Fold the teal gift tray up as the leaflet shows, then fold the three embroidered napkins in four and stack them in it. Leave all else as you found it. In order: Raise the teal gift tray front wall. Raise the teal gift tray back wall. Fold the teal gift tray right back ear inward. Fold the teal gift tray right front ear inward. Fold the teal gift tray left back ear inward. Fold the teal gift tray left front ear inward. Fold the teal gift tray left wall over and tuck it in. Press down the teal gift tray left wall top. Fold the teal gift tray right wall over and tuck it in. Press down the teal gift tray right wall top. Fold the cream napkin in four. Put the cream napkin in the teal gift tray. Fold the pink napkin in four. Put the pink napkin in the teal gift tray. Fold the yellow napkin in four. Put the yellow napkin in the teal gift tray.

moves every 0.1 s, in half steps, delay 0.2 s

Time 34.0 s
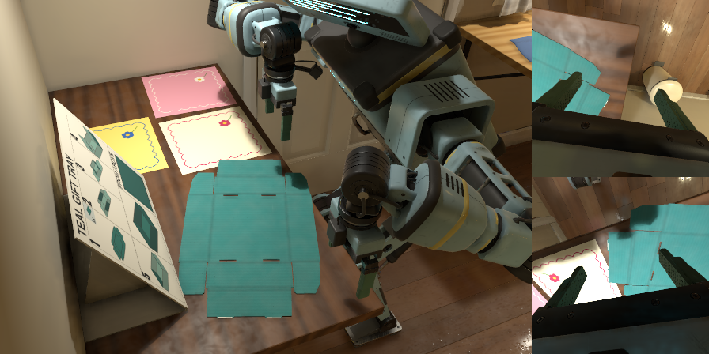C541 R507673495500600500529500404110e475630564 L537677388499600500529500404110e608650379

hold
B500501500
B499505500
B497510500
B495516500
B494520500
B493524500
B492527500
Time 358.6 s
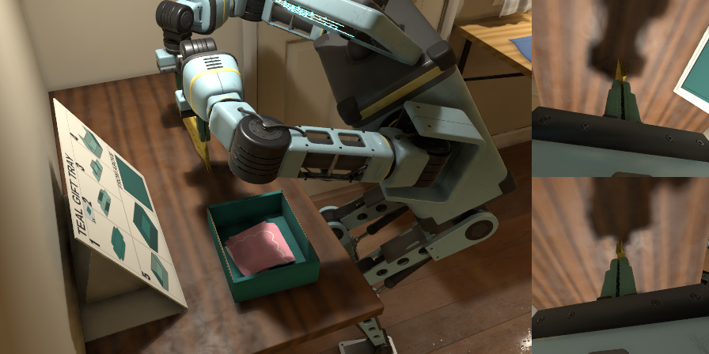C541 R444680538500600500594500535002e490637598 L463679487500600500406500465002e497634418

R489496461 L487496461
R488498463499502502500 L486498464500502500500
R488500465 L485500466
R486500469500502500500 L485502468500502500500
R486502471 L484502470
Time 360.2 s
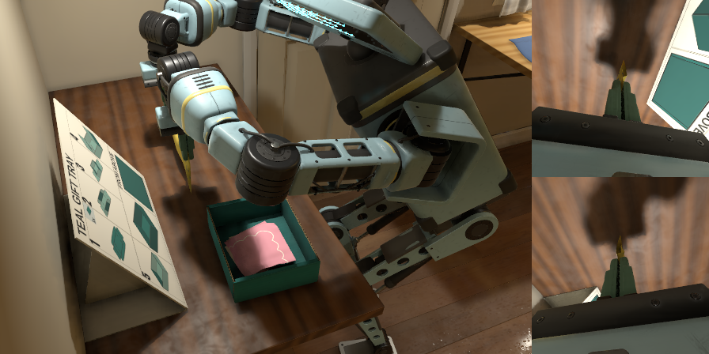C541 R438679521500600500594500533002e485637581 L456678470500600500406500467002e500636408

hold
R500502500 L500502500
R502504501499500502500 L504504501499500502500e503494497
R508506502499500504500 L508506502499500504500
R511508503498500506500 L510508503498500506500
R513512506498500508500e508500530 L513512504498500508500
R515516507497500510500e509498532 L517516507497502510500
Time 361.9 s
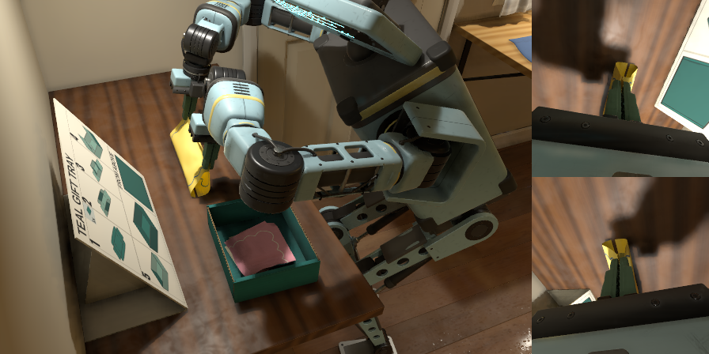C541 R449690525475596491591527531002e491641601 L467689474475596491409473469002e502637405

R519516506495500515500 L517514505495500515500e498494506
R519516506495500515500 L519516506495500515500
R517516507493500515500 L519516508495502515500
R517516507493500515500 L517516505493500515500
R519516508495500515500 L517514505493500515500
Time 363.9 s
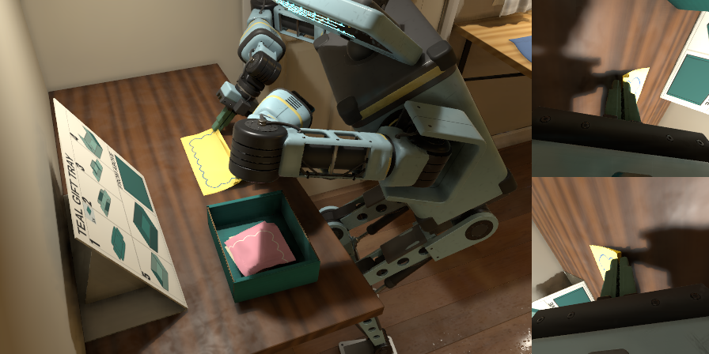C541 R466703531440577479573564525002e502654619 L484702480439576479428436475002e496636421

hold
hold
hold
R500500500500500500517 L500500500500500500517
hold
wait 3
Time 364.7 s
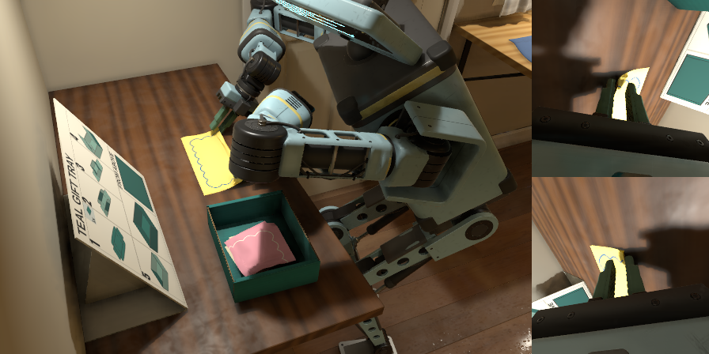C541 R466703531440577479573564525019e502654619 L484702480439577479428436475019e496636421

R504500501 L506500502
R510498503 L511498503501500498500
R517494507501500496503e503488503 L517494505501500496503e498488508
R522490509504500495504e503482503 L521490506502500494504e505480510
R527488508504500493500 L525488508502500492500e503482505
R525486508503500489500 L525486508503500489500
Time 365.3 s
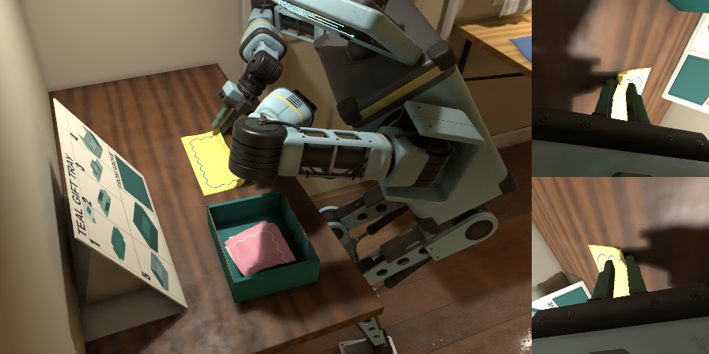C541 R469702532441578479574563525023e502652620 L487701481441578479426437475023e496634423

R522482509504500487500 L522482509504500487500
R519480508505500485505 L519480508507500485505
R513480504505500483500 L513480504507500483500
R508478500508500481503 L508478502506500481503
R504478501508500480500 L504478501506500479500
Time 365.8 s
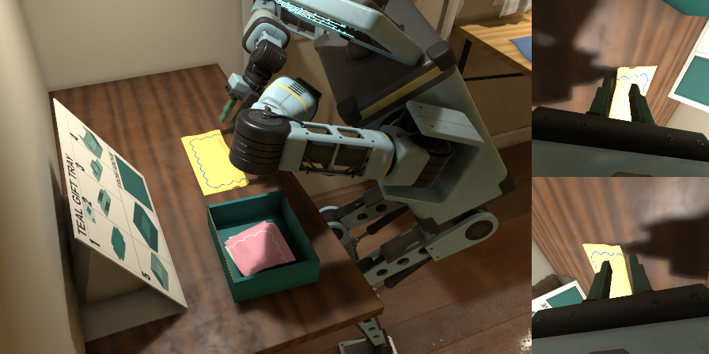C541 R475697534450585483580553528028e503646620 L493696483450585483420447472028e497632420

R500476500506500479503 L500478500506500479503
R496476499506500479500 L496476499506500479500
R494476498508500480500 L494476498506500481500
R494480498507500485500 L494482498505500485500
R494486498503500490500 L494488498503500490500
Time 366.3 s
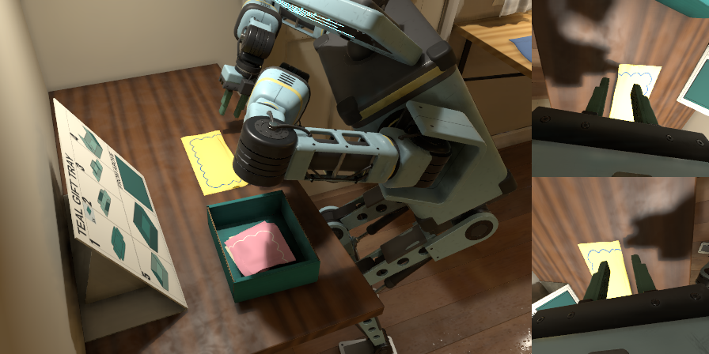C541 R475691534468594489589534531034e500641616 L493689483468594489411466470034e500631412

L496494499502500494500
R500498500
L500500500
hold
R500500500500500500503
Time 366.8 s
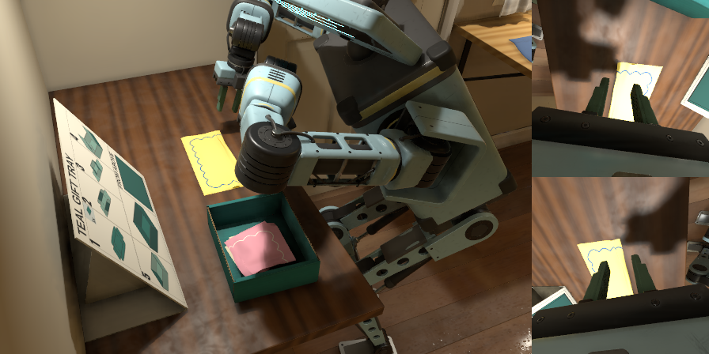C541 R475688534474596491591528532034e499640615 L492687482474596491409473469034e500632411

R499500502 L498500501500502500500
R497498503501500498503 L498500501500504500503
R496496507 L495498503499510496500
R497494511501500496505 L492498506500516494500
R495494515 L489498507500522492500
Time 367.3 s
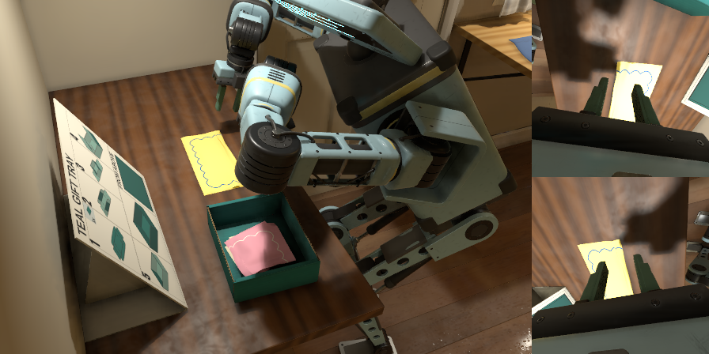C541 R474688535475596491591527532040e500640615 L492687483475597492407474473037e500632410

R493492517501500496506 L487498509500526492500
R492490519502502494500 L486498511499526489500
R494488521502500494506 L486498511499528489504
R492488520504500495500e510490509 L486498511499530489500e497504503
R492488519504500495505 L486498511499528489500e498500506
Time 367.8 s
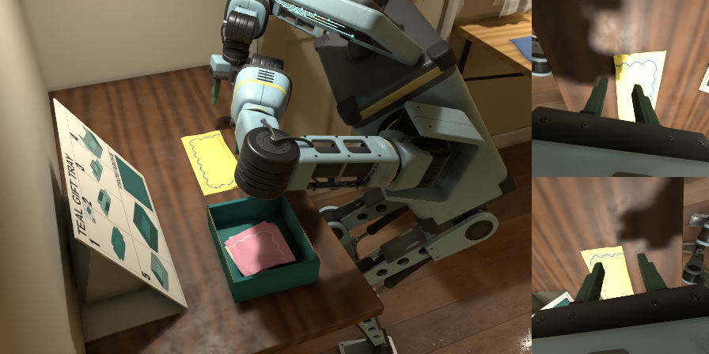C541 R472685539479597492592522532057e502639618 L488686485483598497402482496041e500635410

R492490519502500494500 L486500511499528489500
R492490519502500494506 L486500512499530489503
R492488519502500494500 L486500512501530490500
R492488519502500494506 L486500512501528490500
R492488519502500494500 L486500512498528491500
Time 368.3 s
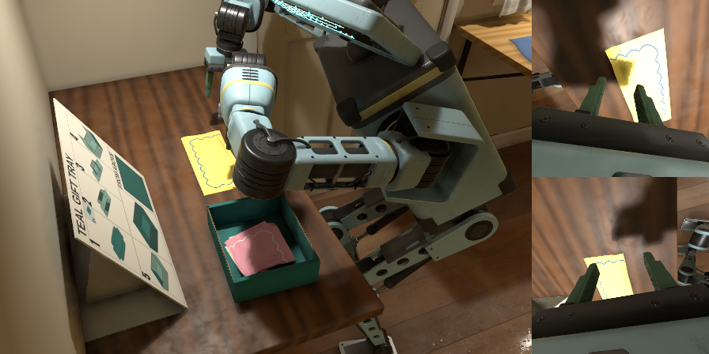C541 R470682545484599494593517532068e504638619 L484686489492600500403493524044e498637412

R492488519502500494505 L484500512498528491503
R492488519504500495500 L484502512498530493500
R492488519504500495506 L484502512499530496500
R491488516501500496500 L483502514501530498500
R492486519501500496505 L481504513500530500504
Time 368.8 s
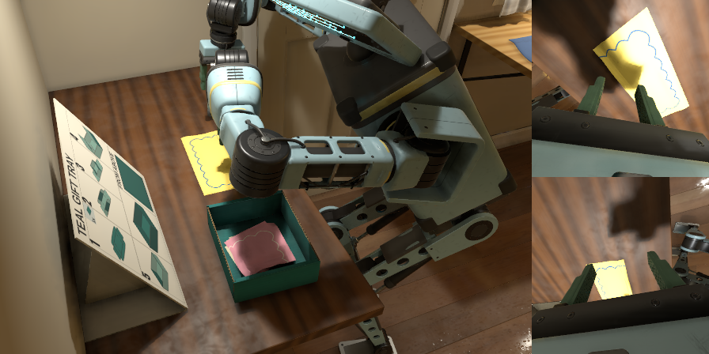C541 R468679550490599497594511533085e505637620 L480686492500600500413500550047e496640417

R492486519502500494500 L481506515500530500500
R491486516502500494506 L483506516500532500500e496498520
R491488516501500496500 L483508516500532500500
R491488516501500496505 L481508515500530500503
R491488516502502494500 L480512517500530500500
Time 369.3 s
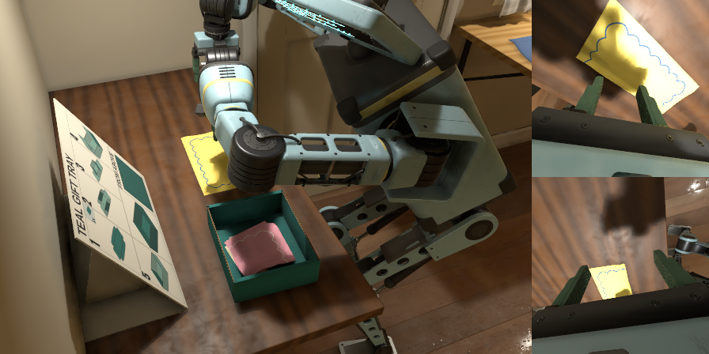C541 R466675554494600498594507533096e506636621 L475688496500600500432500573051e495641422

R491484516501500496505 L480510517502530501500
R492484514503500497500 L482510518502530501500
R492486514503500497503 L483510516499528502503
R492490512501500496500 L485510514499524502500
R495492511 L488508511500518500500
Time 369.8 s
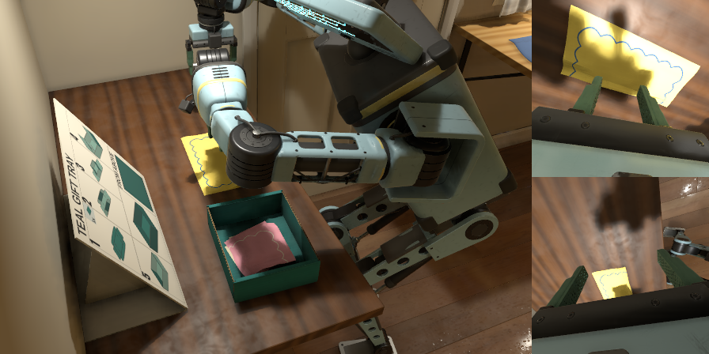C541 R463671559498600499594502533109e506635621 L470691500500600500455500590057e494643428

R496494507501500498500 L491504508500512500500
R499496504 L496502505500508500500
R499498502 L498502501
hold
hold
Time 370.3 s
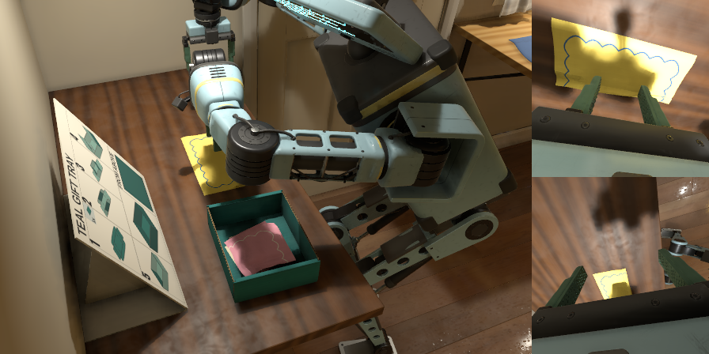C541 R462670561500600500595500533109e506635621 L468692502500600500466500594057e493644430

hold
L500508500
L500516500
L500524500
L498528499
L498530499
L500530500
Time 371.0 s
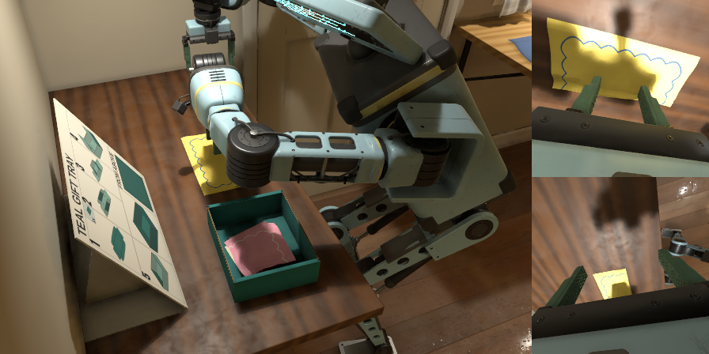C541 R462670561500600500595500533109e506635621 L468696502500600500465500594057e493647430

L502532501e499512498
Re500496500 L500530500e499508498
L500524500
L500518500
hold
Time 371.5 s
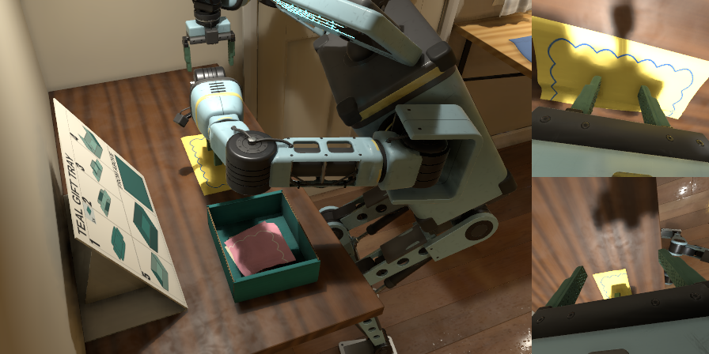C541 R462670561500600500595500533109e506634621 L468704502500600500465500594057e493651430

hold
hold
hold
L500502500500500500495
hold
hold
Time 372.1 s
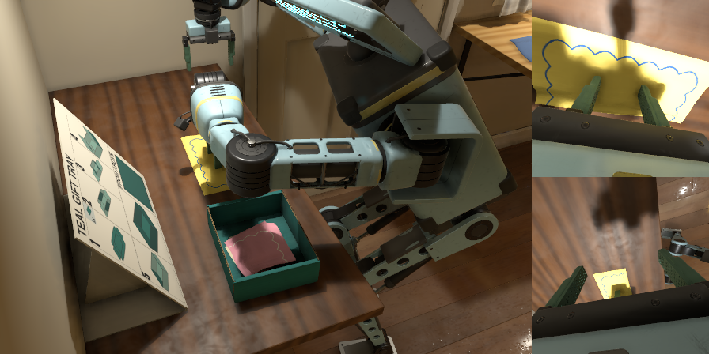C541 R462670561500600500595500533109e506634621 L468706502500600500465500594052e493651429

hold
L500502500500500500497
hold
hold
L501502498500500500497
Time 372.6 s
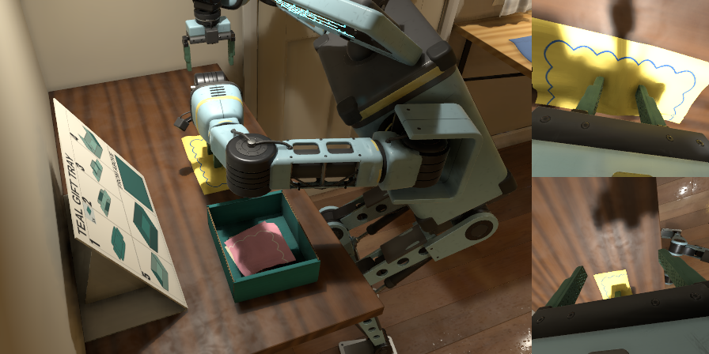C541 R462670561500600500595500533109e506634621 L468706502500600500465500594049e493651429

hold
L500502500
hold
L500502500498502499496
hold
L500502500500500500500
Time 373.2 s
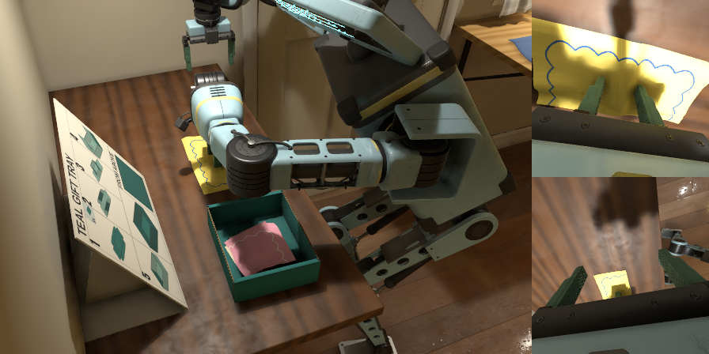C541 R462670561500600500595500533109e506634621 L468706502500600500465500594042e493651429

hold
L500502500500500500497
hold
hold
hold
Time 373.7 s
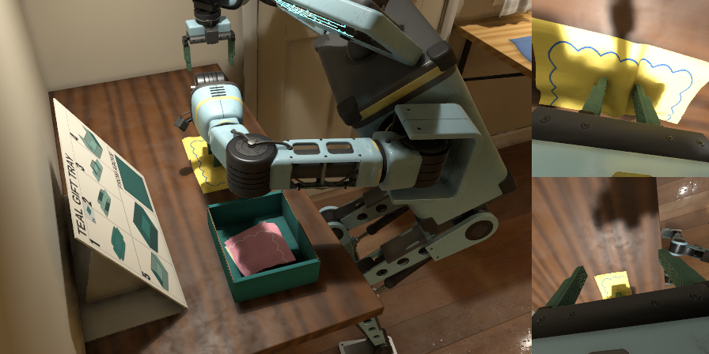C541 R462670561500600500595500533109e506634621 L468706502500600500466500594039e493651429

L500502500500500500496
hold
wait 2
L500502500500500500496
hold
hold
